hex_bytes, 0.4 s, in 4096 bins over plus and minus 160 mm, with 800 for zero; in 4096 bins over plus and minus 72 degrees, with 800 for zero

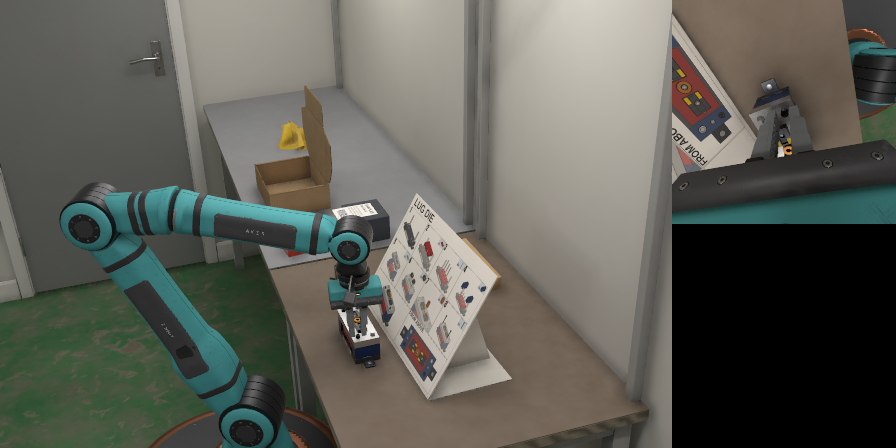R -19 1024 1483, 1 100 0, -99 1 -11, 14. Base. Camera 1108, -3 46 89, 100 6 0

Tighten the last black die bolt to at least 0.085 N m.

7FC80586B7F47FE622DEE800800800
